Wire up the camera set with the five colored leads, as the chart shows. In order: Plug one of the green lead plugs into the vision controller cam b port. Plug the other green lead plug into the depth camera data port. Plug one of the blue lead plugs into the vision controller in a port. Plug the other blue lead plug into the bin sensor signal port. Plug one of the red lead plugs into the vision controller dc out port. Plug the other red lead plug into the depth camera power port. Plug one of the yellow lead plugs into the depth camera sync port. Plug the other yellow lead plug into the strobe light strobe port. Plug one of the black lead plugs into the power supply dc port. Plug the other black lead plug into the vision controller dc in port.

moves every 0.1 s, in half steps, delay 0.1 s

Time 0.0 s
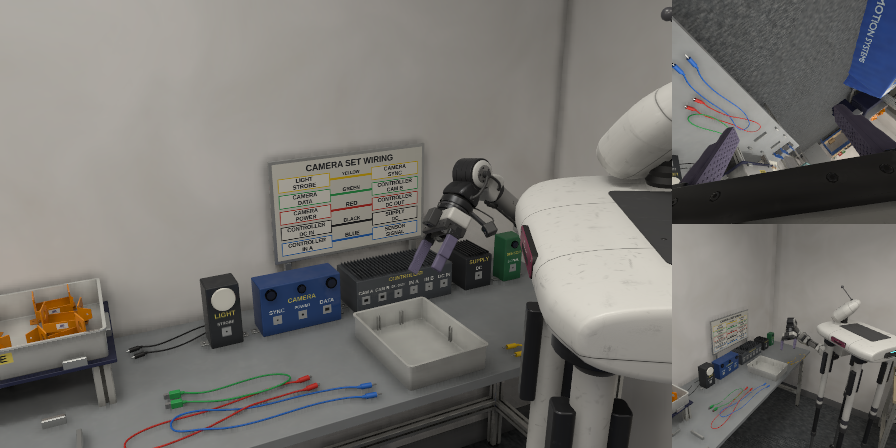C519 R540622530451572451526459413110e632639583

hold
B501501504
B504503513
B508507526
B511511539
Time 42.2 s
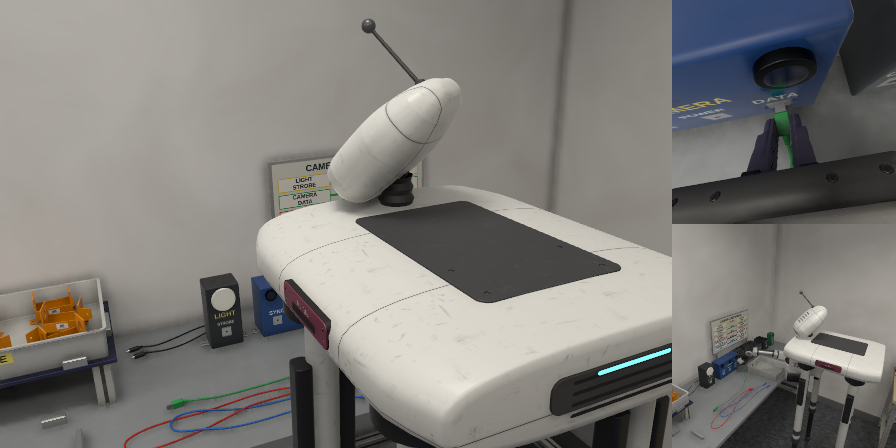C519 R489698638478584550592500540015e569657549

R538452512e517472490
R572462525e523478483
R596478534500502500500e530488474
R604494537e524500476
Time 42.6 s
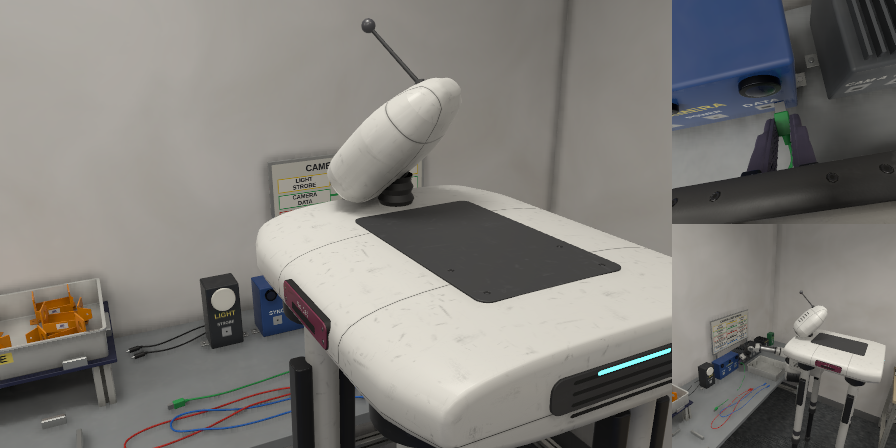C519 R495690639478584550592499540015e573652546

R607502538e523502477
R606504536e518502481
R606504536e513502485
R598504533501502497500e508502492
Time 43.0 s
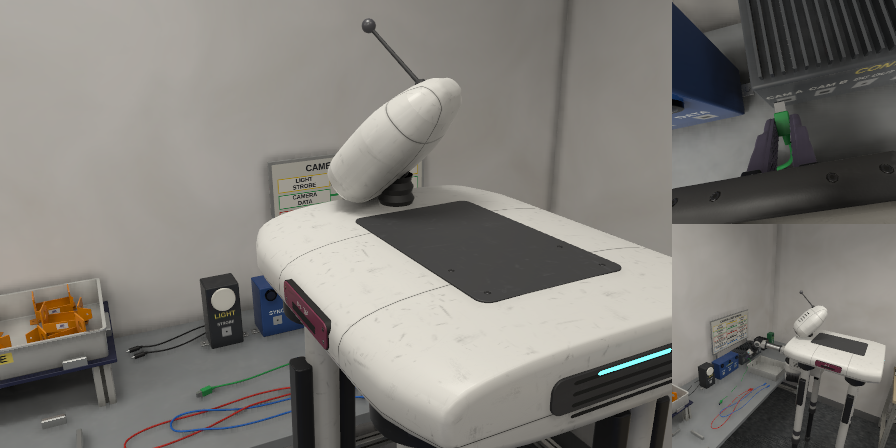C519 R520688648478584550592500540015e578652541

R578504527e505500496
R554502518
R528500509
hold
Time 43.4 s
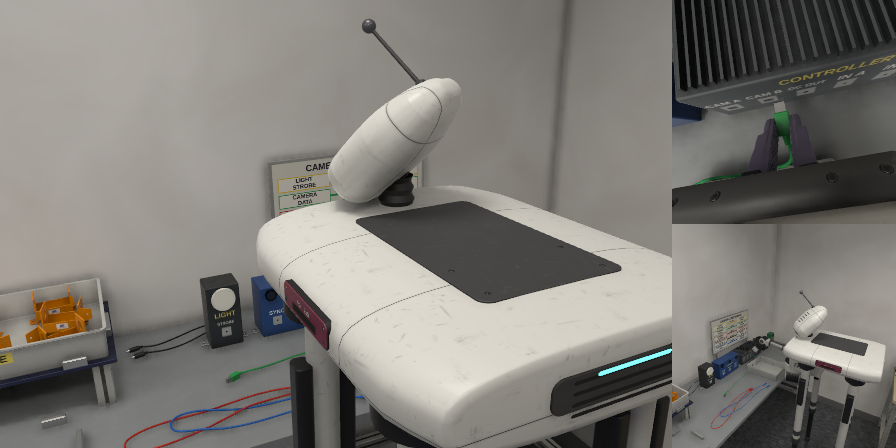C519 R537689654480584551592499539015e579652540

hold
R500500500
R498502501
R488514499
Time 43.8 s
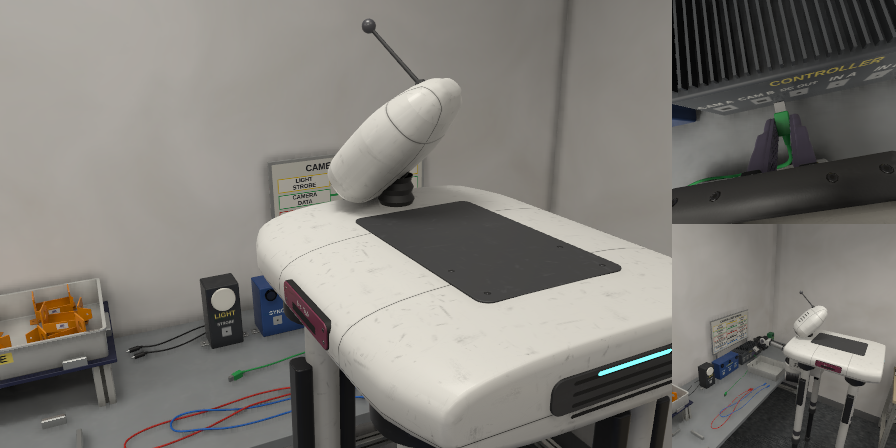C519 R538689654480584551592499539015e579652540

R476530495
R472538495
R470536496
R477526502
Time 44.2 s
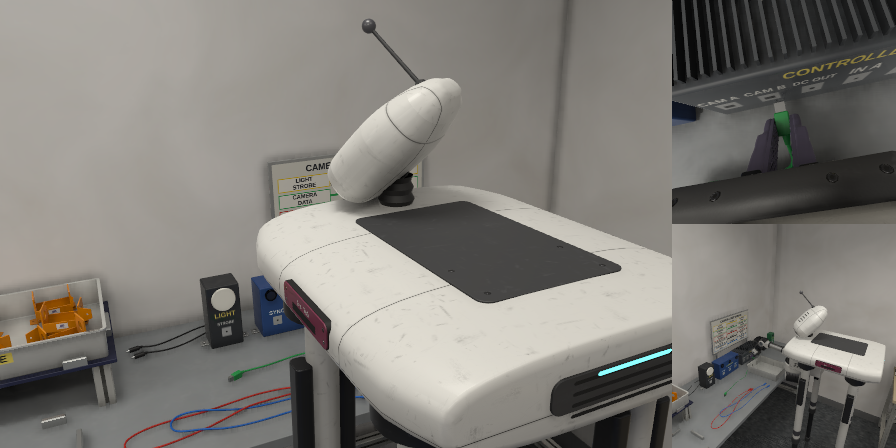C519 R533695653480584551592499539015e579655540

R485516506501500502500
R494506507
R499500503
hold
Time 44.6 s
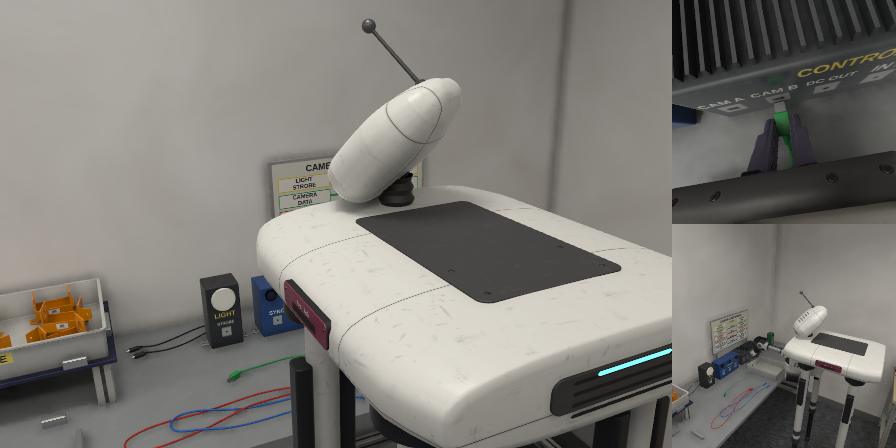C519 R530698654479583551592499539015e577658541

hold
R498500505
R497500508
R496500511e493490510
R496500511
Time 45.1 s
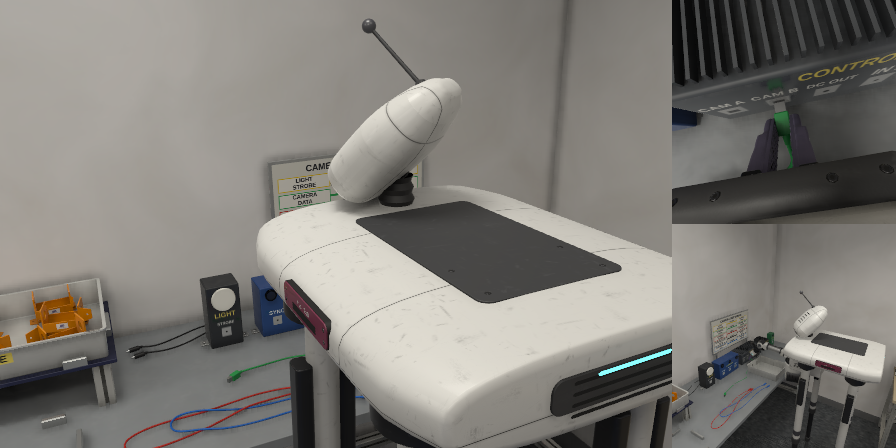C519 R530698655479583551592499539015e576658542

R496498511
R494500511
hold
hold
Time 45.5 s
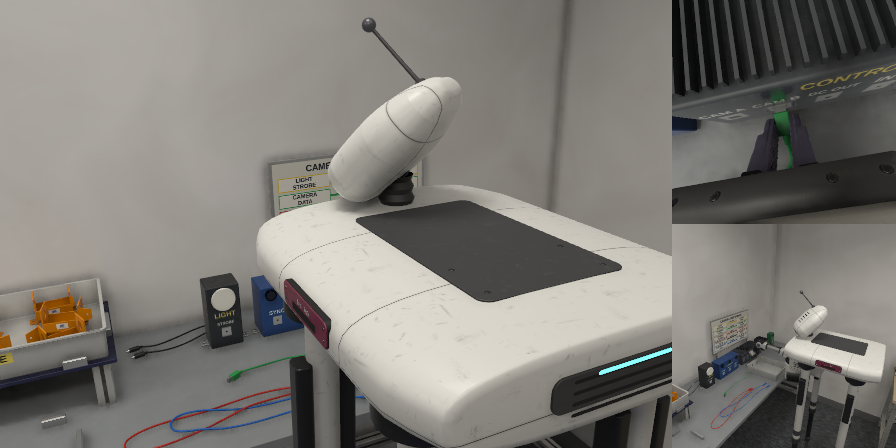C519 R529698657479584551592499539015e575656544

R496500511
R493500514
R493500518
R491500519
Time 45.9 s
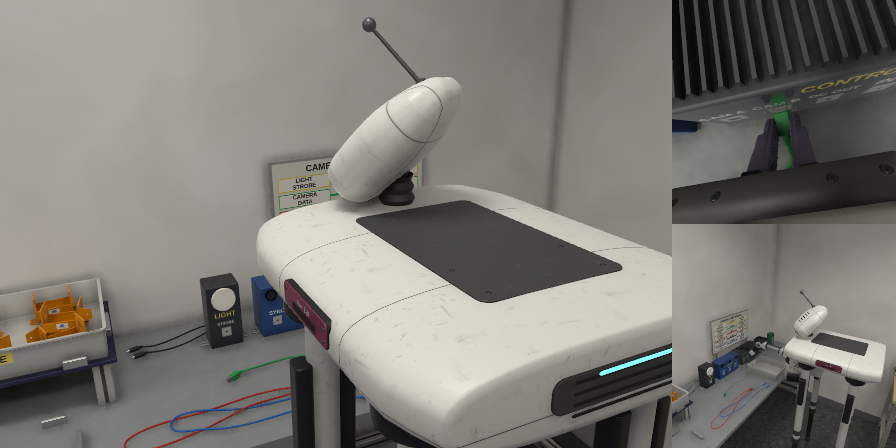C519 R529698657480584550592499539015e574656544

hold
hold
R495500509
R498500505
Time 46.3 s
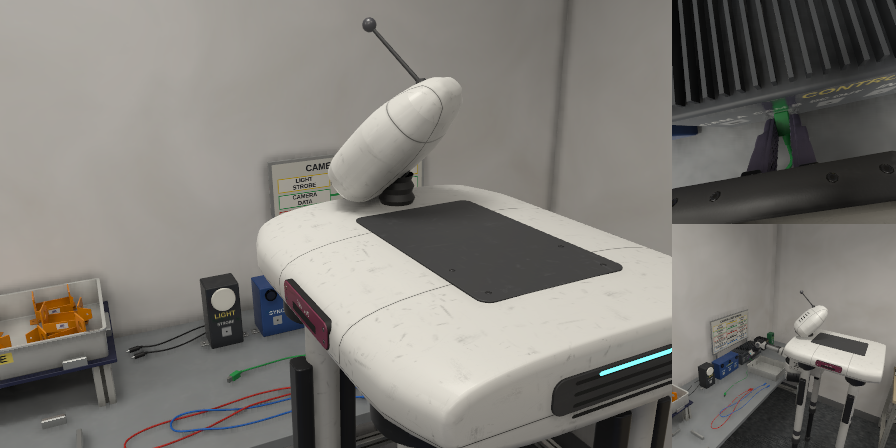C519 R529698658480584550592499539015e573656545

R500500500
R501500497
hold
hold
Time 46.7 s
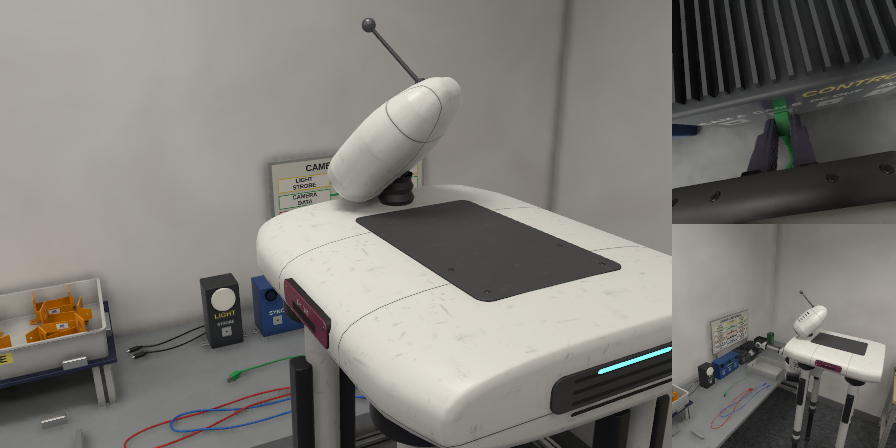C519 R529698658479583551592499539015e574657544

R501498497500500500511
hold
hold
hold
hold
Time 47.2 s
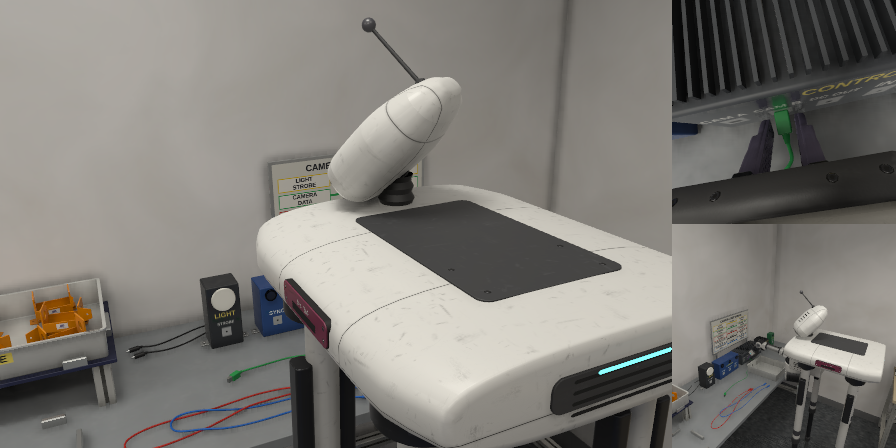C519 R529698658479583552592499539026e574657544

hold
R498488496500498500500
R500466491500494500500
R490446478498486501500
R470440461498476501500e517474488
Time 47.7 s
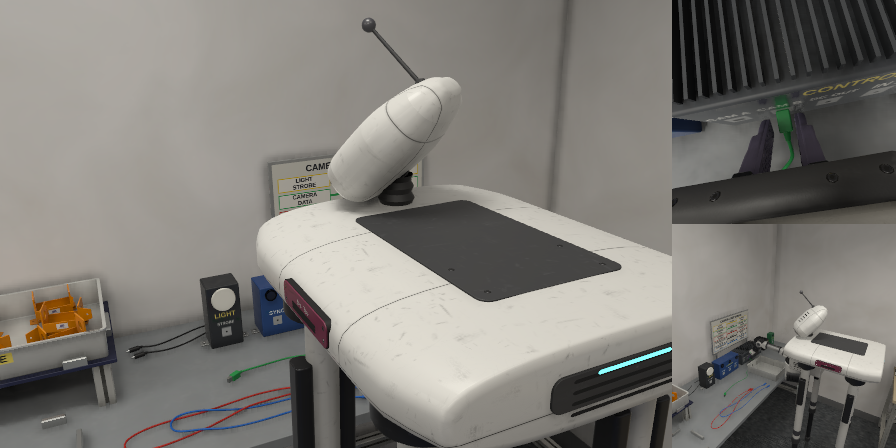C519 R529695657479583551592499540026e575655543

R451452449499468498500e515480489
R437474447499464498500e509492491
R429492448498460501500e503502497
R429500448498460501500
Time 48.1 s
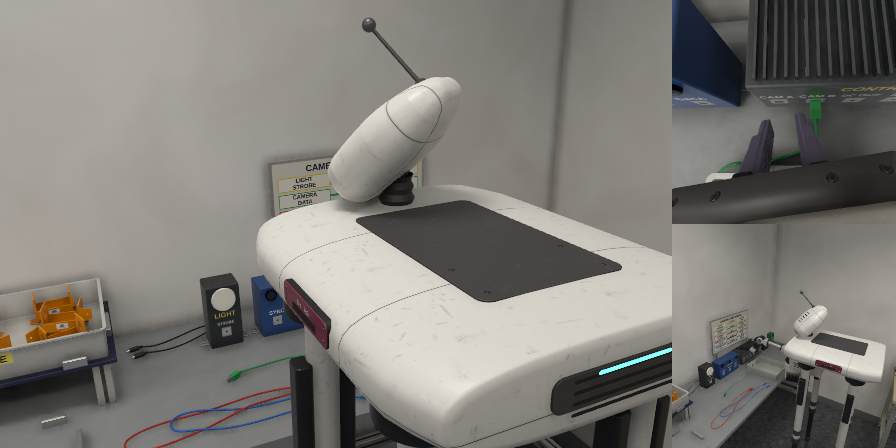C519 R520685647469584545581499559026e578652541

R428500447497462499500
R426500447497462499500
R428502447500460500500e491508509
R428502447500460500500e491504509
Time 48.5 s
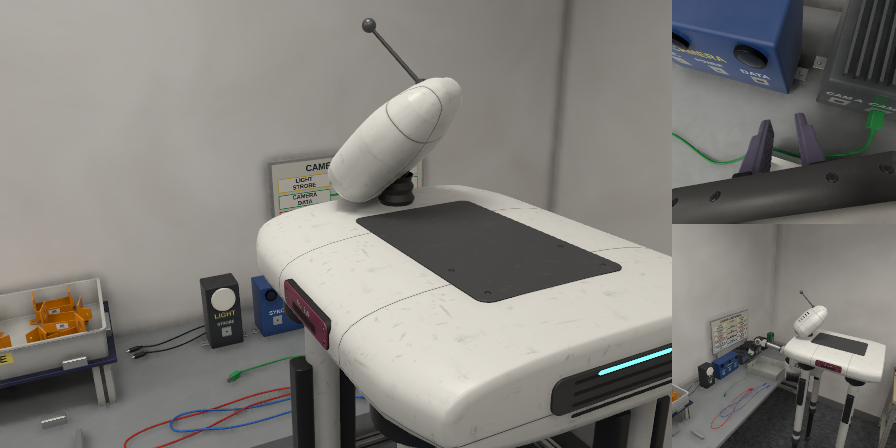C519 R504685635458584533560499580026e577654542

R430500446497460499500
R431500448497462499500
R431502448500462500500
R430500446500462500500e478502521
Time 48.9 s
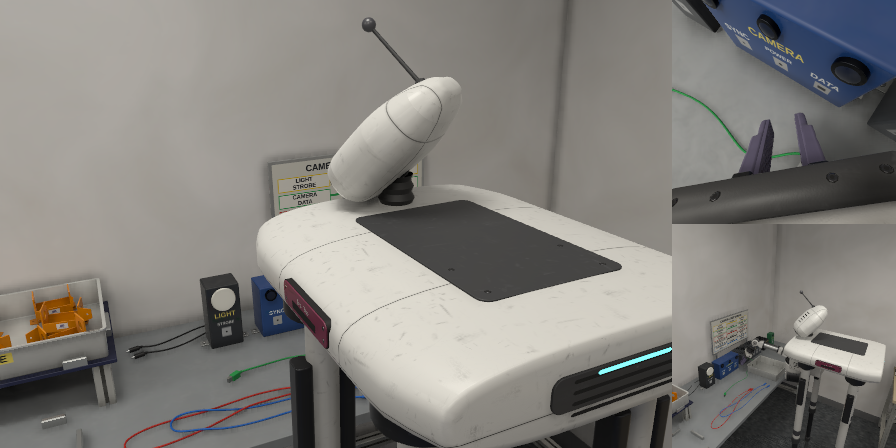C519 R489685623451585519534499594026e574655545

R430500446497460499500e476494524
R431500448499460498500
R430500446500462500500
R432500445500462500500
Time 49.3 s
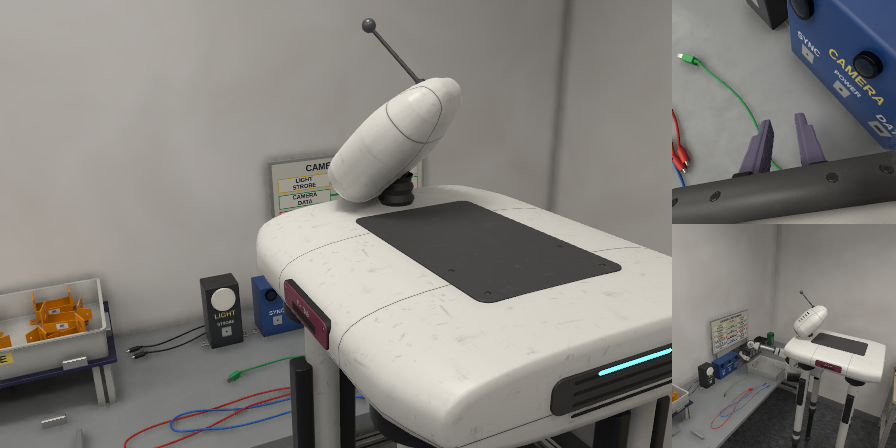C519 R474685612448585503505499600026e569655549

R434500446499462498500e464498527
R433500447499462498500e460494529
R433500447499462498500e453494532
R434502446499460498500e450498531
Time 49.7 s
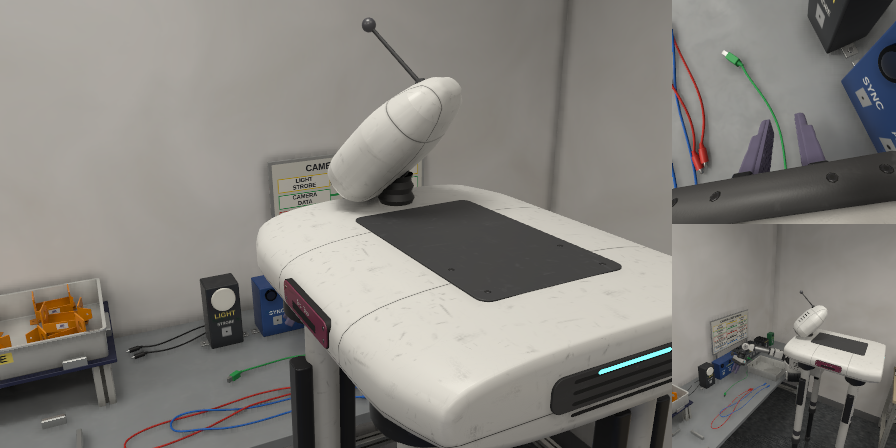C519 R460685600450586489477499597026e561656555

R435500448500460500500e448498530
R435500448500462500500e445496529
R438504449500462500500
R441512450499462498500
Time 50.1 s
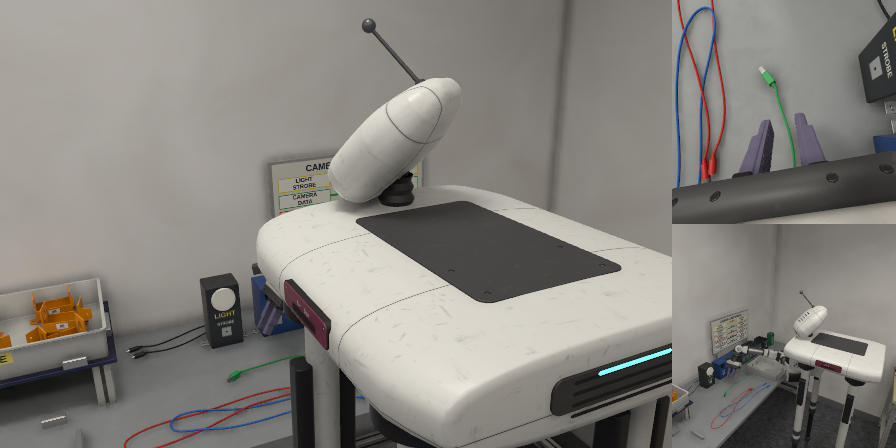C519 R446685588456586475450500586026e549655562

R445522454500462500500
R454536461502464499500
R465540470502468499500e455508511
R476536480500476500500
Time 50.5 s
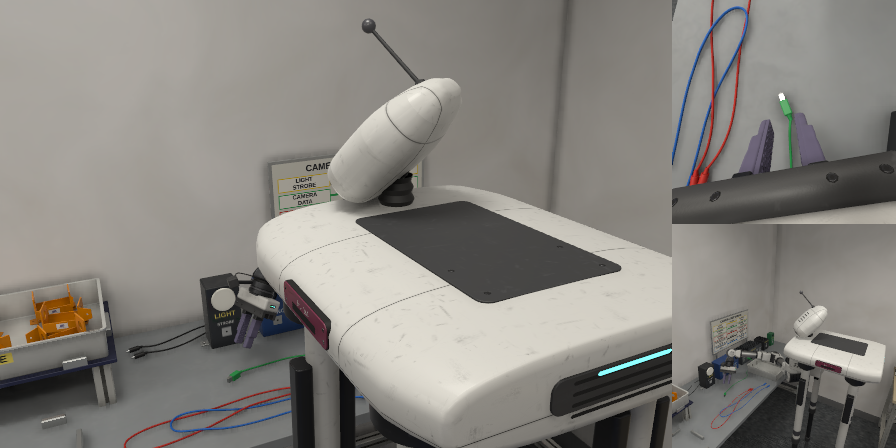C519 R434690578465586464427500569026e536657566

R488524488500486500500
R496512495500494500500
hold
hold
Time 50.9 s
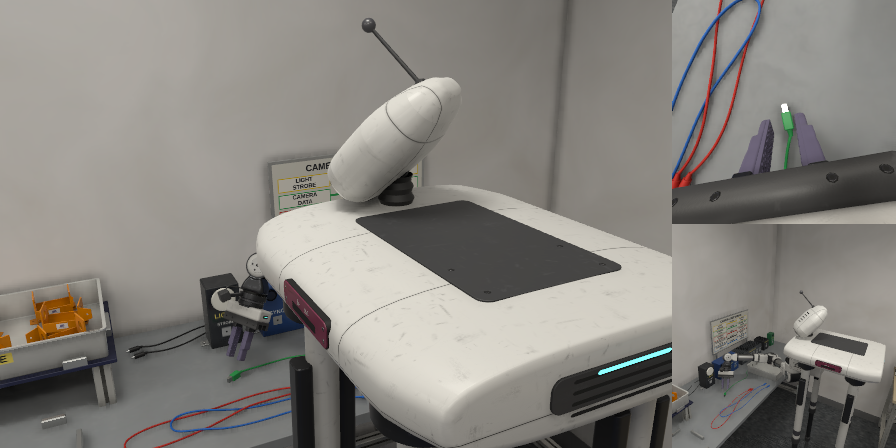C519 R431695575470587460419500559026e531659567

hold
Re503484503
Re507462506
Re510444507
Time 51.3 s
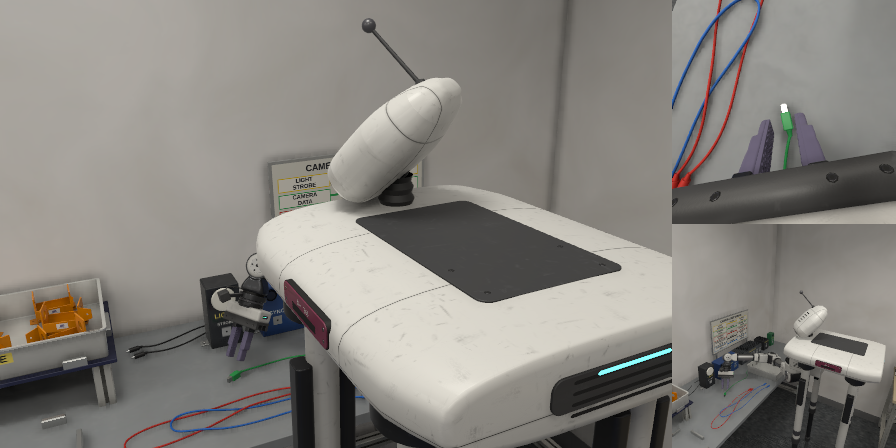C519 R431695575470586459419500559026e532657567

Re507440506
Re506442504
hold
hold
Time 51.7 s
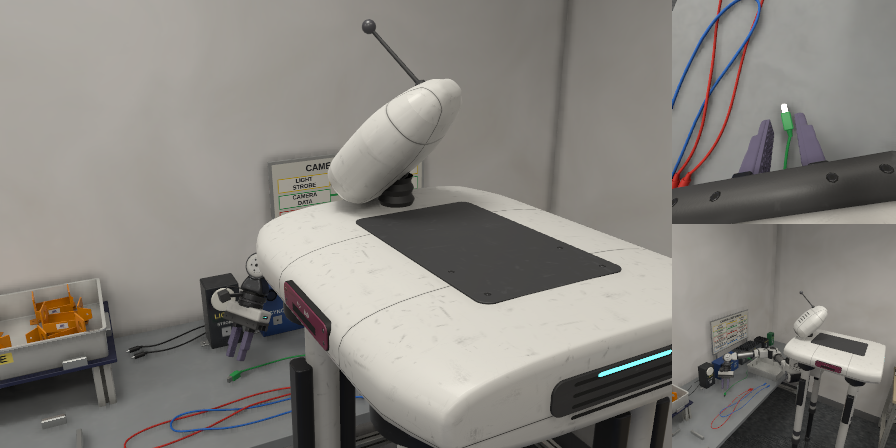C519 R431695575470587460419500559026e533645568

hold
hold
R500520500
R499538498499498498500
R497542497
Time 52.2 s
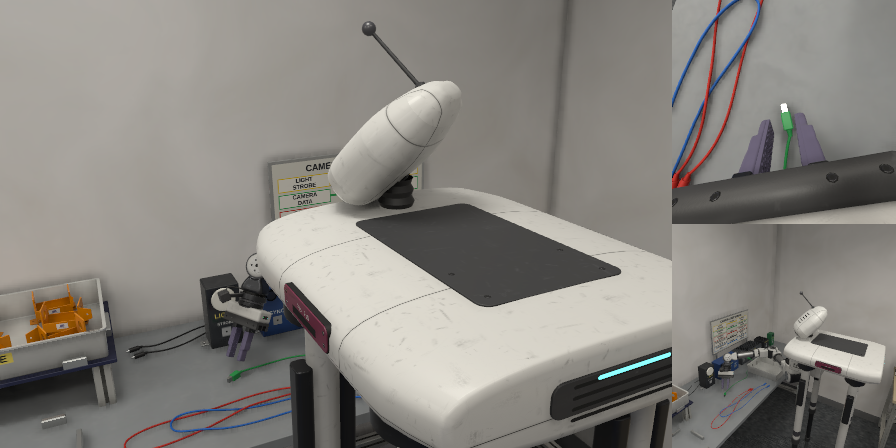C519 R431695575470586460419500559026e533645568

R496538495
R495532494e494512501
R495526494e496508500
R498514496e500504500
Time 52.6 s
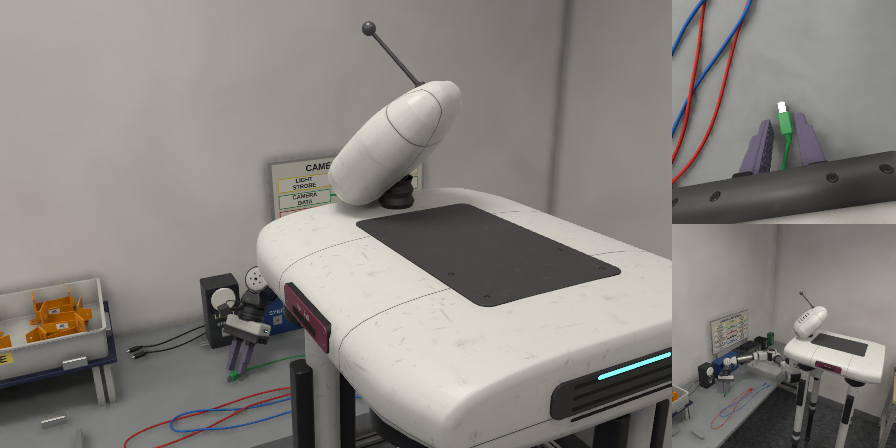C519 R430705574471586459419501558026e532650568

hold
hold
R500498500500500500474
hold
